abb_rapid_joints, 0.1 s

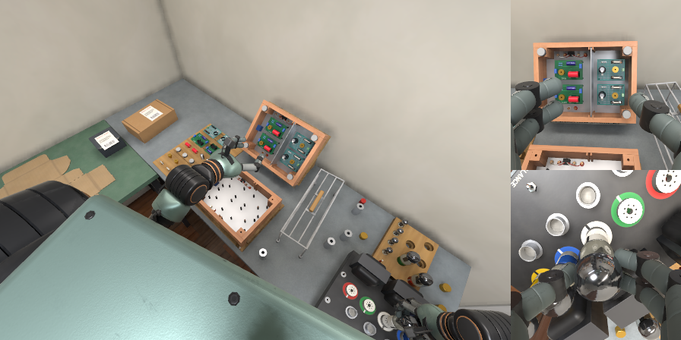R joints -32 43 124 36 -84 -12, 271 -353 977, 2 1 -100, 82 57 2, 30, tips 0 -24 144, 12 23 146, -12 24 146. L joints -26 16 140 14 -44 85, 472 219 1193, 91 -20 -38, -25 -96 -10, 59, tips 0 39 146, 12 -37 147, -12 -37 147. Torso joints 931. Base. Camera 116 30 1681, 51 24 -83, 43 -90 0
T_ROB_R: MoveAbsJ [-31.9,43.1,123.9,35.6,-83.7,-12.4], vmax, fine, tool0;
T_ROB_R: g_MoveTo 30.1;
T_ROB_R: Set_thumb [0.0,-23.5,144.2];
T_ROB_R: Set_index [11.5,23.5,146.4];
T_ROB_R: Set_middle [-11.5,23.9,146.1];
T_ROB_L: MoveAbsJ [-26.1,16.1,139.6,14.3,-44.1,85.0], vmax, fine, tool0;
T_ROB_L: g_MoveTo 59.2;
T_ROB_L: Set_thumb [0.0,38.8,145.5];
T_ROB_L: Set_index [11.5,-37.5,146.9];
T_ROB_L: Set_middle [-11.5,-37.5,146.9];
Set_torso [930.9];
Set_base [0.0,0.0,0.0];

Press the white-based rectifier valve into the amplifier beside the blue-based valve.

T_ROB_R: MoveAbsJ [-31.4,41.4,122.9,34.5,-83.9,-13.7], vmax, fine, tool0;
T_ROB_R: g_MoveTo 15.5;
T_ROB_R: Set_thumb [0.0,13.6,124.1];
T_ROB_R: Set_index [11.5,-10.4,130.5];
T_ROB_R: Set_middle [-11.5,-9.0,131.1];
T_ROB_L: g_MoveTo 59.5;
T_ROB_L: Set_thumb [0.0,38.8,146.2];
T_ROB_L: Set_index [11.5,-37.8,146.9];
T_ROB_L: Set_middle [-11.5,-37.8,146.9];
